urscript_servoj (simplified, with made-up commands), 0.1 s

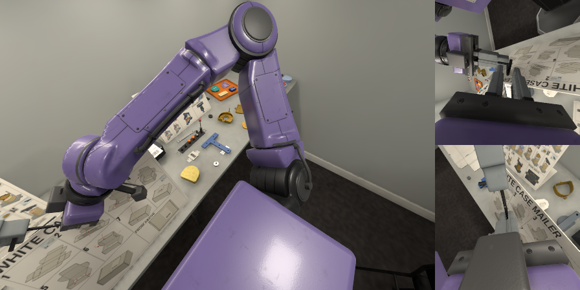R joints 139 29 66 128 -74 -35 51, 386 79 323, 33 61 -71, 88 -47 1, 4. L joints 148 46 38 103 20 -93 26, 412 131 366, -35 -63 -70, 33 61 -72, 20. Torso joints 814. Base. Head -53 52. Camera 96 -60 673, 37 -49 -79, -80 -60 0
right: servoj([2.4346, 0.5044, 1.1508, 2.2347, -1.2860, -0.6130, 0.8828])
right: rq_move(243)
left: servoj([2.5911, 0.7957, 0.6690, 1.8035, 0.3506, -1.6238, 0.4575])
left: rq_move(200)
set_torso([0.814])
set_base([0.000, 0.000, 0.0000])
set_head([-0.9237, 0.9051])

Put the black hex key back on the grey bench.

right: servoj([2.4333, 0.5066, 1.1501, 2.2345, -1.2853, -0.6134, 0.8793])
right: rq_move(254)
left: servoj([2.5986, 0.7982, 0.6674, 1.7696, 0.3750, -1.6758, 0.4772])
